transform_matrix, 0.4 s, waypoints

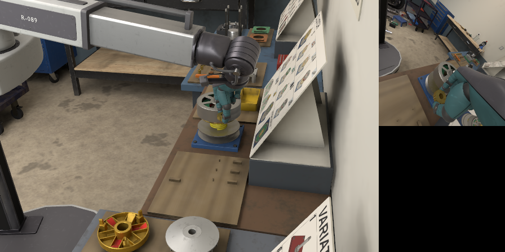R 684 -132 144, 1 0 -100, -20 98 -1, 8, tips 15 26 122, 15 66 123, 7 32 74, -8 28 67, -17 30 58. Base. Camera 606 -1083 660, -1 87 -50, 100 -1 -4
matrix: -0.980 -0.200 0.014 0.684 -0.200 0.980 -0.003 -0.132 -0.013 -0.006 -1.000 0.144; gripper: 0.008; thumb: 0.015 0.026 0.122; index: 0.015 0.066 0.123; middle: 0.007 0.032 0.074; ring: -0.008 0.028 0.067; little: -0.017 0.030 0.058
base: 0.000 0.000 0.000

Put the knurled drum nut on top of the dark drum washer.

matrix: -0.812 -0.584 0.014 0.682 -0.584 0.812 -0.002 -0.039 -0.010 -0.009 -1.000 0.182; gripper: 0.000; thumb: 0.016 0.040 0.117; index: 0.017 0.053 0.120; middle: 0.007 0.032 0.071; ring: -0.008 0.029 0.063; little: -0.016 0.031 0.057
